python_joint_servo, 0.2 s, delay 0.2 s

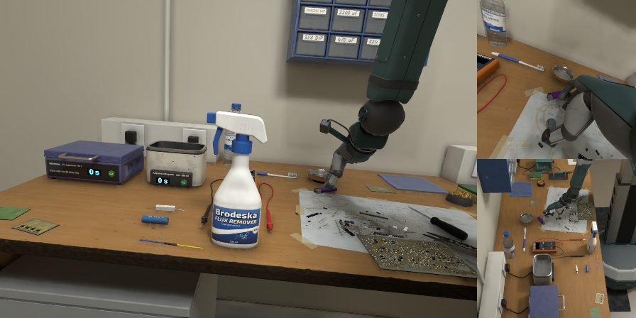R joints 84 81 87 -28 30, 152 -571 42, 31 -10 -95, -30 -95 0, 30, tips 16 16 107, 16 78 108, 6 43 74. Torso joints 816. Camera 351 114 259, 4 -97 -24, -100 -6 7
arm.servo_j([1.465, 1.416, 1.510, -0.488, 0.523])
arm.gripper.move(0.030)
arm.move_thumb(0.016, 0.016, 0.107)
arm.move_index(0.016, 0.078, 0.108)
arm.move_middle(0.006, 0.043, 0.074)
torso.move(0.816)

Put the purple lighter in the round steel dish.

arm.servo_j([1.465, 1.421, 1.490, -0.476, 0.453])
arm.move_index(0.015, 0.078, 0.107)
arm.move_middle(0.006, 0.044, 0.074)
